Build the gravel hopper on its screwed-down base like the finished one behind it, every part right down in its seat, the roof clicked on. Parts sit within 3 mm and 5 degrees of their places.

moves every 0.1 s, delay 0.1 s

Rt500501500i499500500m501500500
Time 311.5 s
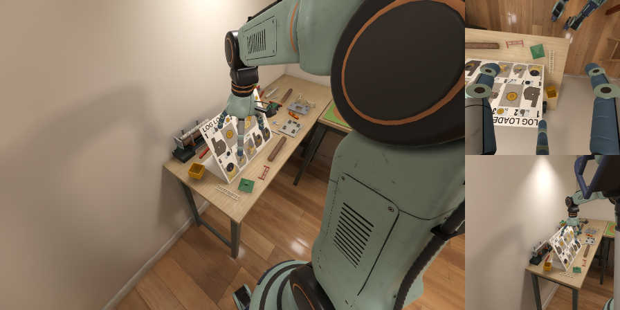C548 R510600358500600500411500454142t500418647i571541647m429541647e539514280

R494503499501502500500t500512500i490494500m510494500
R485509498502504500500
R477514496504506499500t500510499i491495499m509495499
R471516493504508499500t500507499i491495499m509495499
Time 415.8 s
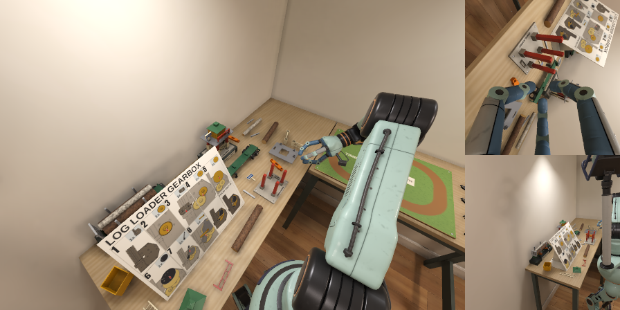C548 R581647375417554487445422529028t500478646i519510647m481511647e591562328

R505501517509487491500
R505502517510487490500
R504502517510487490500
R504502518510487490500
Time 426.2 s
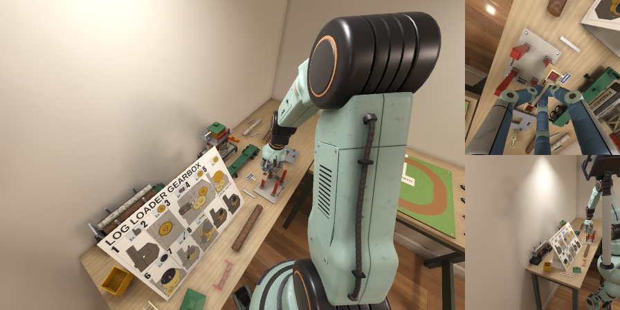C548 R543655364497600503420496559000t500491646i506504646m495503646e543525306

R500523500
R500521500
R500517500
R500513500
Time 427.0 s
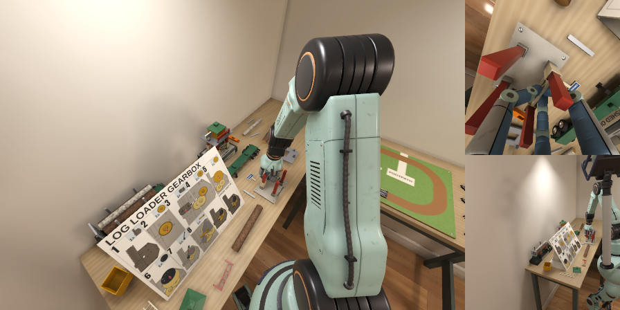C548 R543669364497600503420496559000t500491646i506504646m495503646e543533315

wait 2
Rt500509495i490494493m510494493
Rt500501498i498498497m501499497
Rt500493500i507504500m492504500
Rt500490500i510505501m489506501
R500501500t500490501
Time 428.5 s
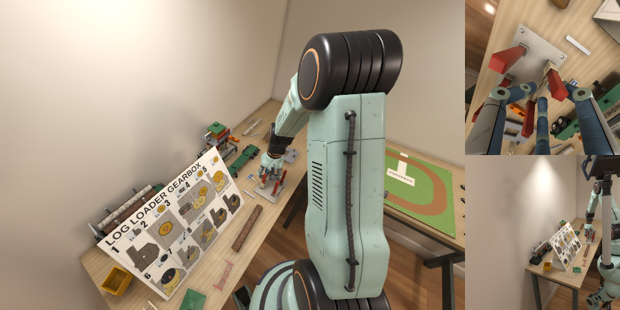C548 R543664364497600503420496559022t500481646i516509646m484510646e543531313

R500468500
R500469500
R500474500
R500483501
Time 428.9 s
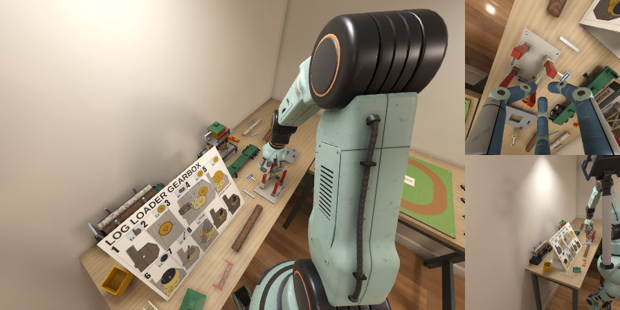C548 R543651364497600503420496559022t500481646i516509646m484510646e543525305

R500492501
hold
hold
R500492500t500497500i503502500m497501500
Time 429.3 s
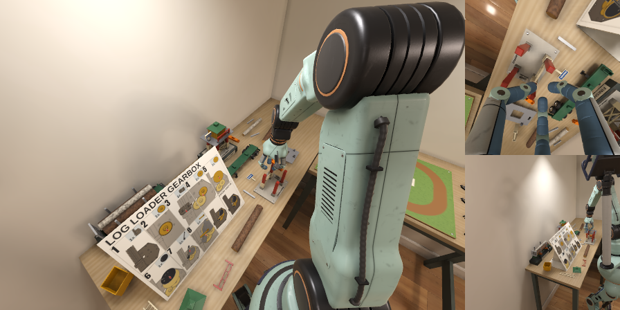C548 R543648364497600503420496559022t500481646i516509646m484510646e543523302

R500484500
R500482500t500498500i502501500
R500486500m499501500
R500491500
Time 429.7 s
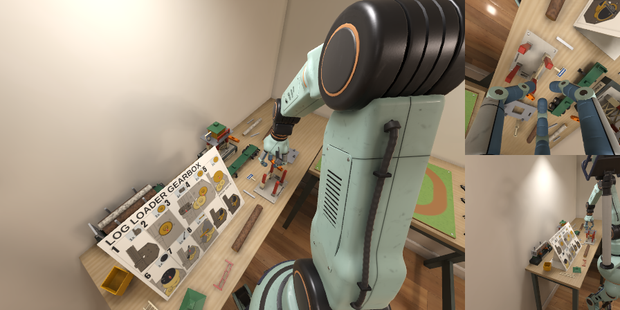C548 R543642364497600503420496559028t500478646i519511646m481511646e544521299

hold
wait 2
B500499500
B499495500
B497491500
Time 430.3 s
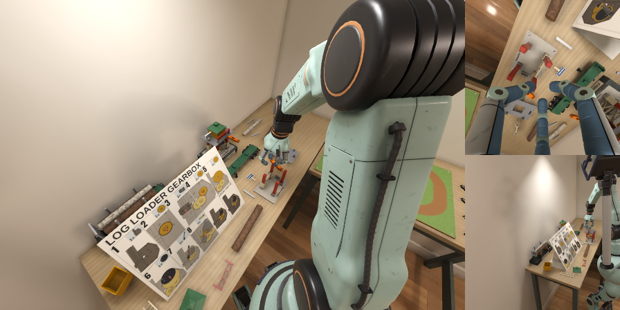C548 R543641364497600503420496559028t500478646i519511646m481511646e544520297

B496486500
B495481500
B494477500
B493473500
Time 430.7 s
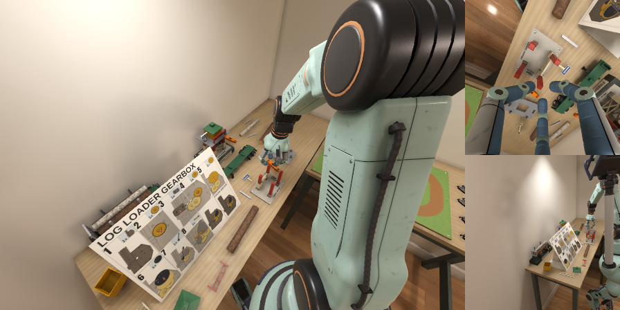C548 R543641364497600503420496559028t500478646i519511646m481511646e544520297

B492470500
B491468499
B490466499
B490464500
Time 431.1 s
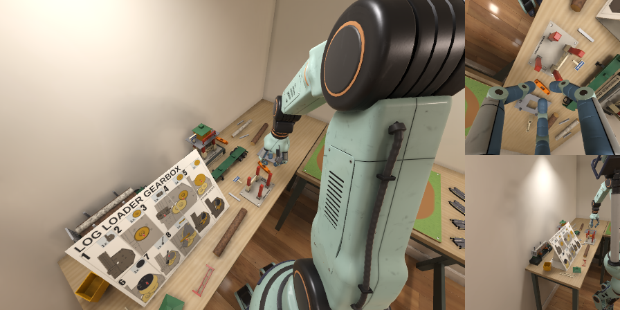C548 R543641364497600503420496559028t500478646i519511646m481511646e546520297

B490463500
B490462500
B490462500
B490464500
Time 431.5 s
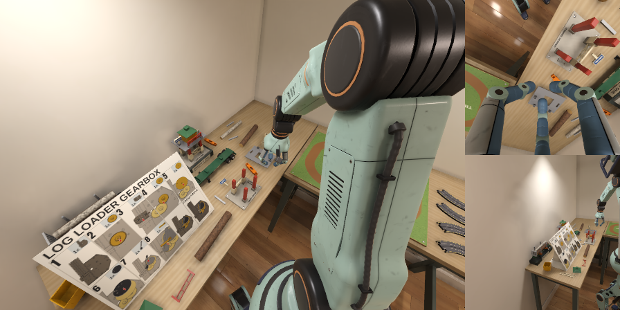C548 R543641364497600503420496559028t500478646i519511646m481511646e544520297

B490466499
B491468499
B492471500
B493474500
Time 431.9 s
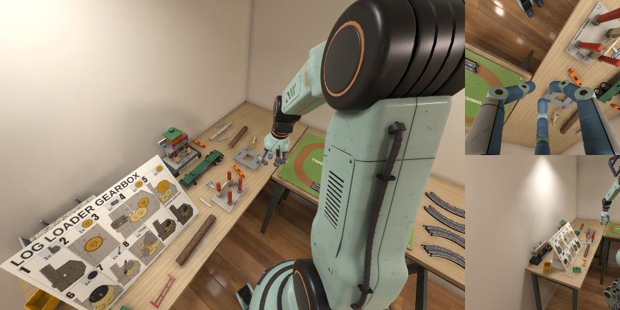C548 R543641364497600503420496559028t500478646i519511646m481511646e543520297

B494478500
B495482500
B496486500
B498491500
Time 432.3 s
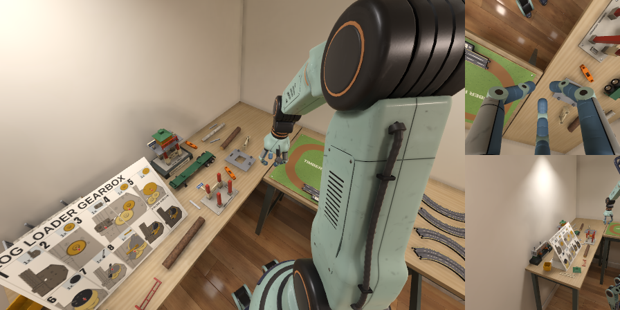C548 R543641364497600503420496559028t500478646i519511646m481511646e543520297

hold
hold
hold
hold
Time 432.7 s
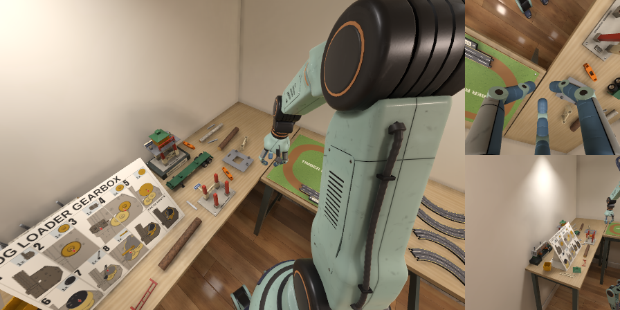C548 R543641364497600503420496559028t500478646i519511646m481511646e544520297

hold
hold
hold
R497502509500499500500
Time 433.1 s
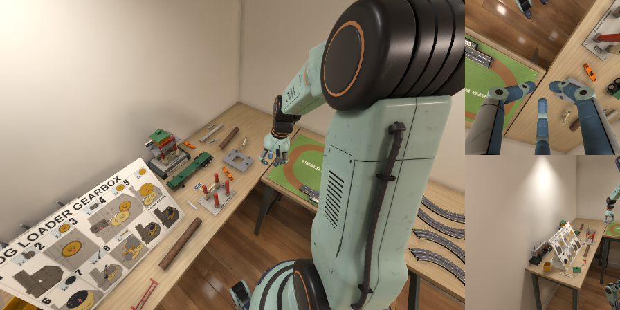C548 R543641364497600503420496559028t500478646i519511646m481511646e544520297

R493505520500497500500
R489508530499496500500
R487509538499495500500
R485510544500494500500
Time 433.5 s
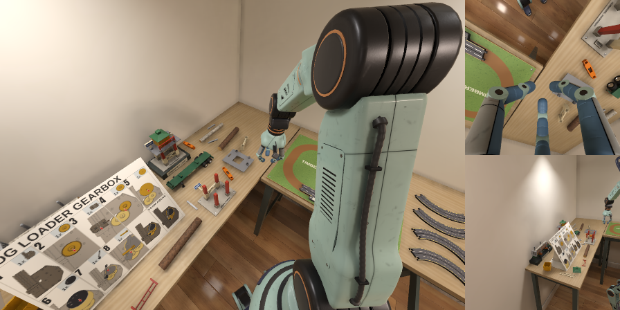C548 R540643371497600502418497556028t500478646i519511646m481511646e543524304

R484511546500494500500
R483512548500494500500
R483512548501494499500
R483512548501494499500
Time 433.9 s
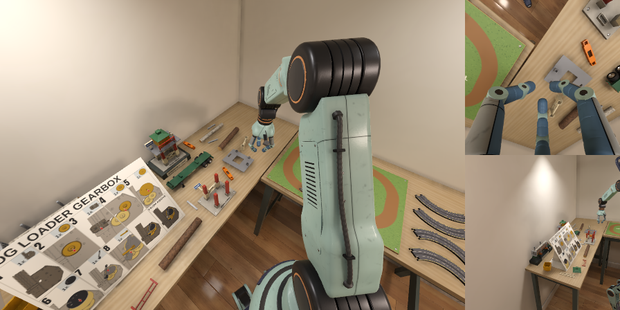C548 R533647391497600500413498549028t500478646i519511646m481511646e540536319

R483511547500494500500
R484511547500494500500
R485511545501495499500
R486511541501496499500
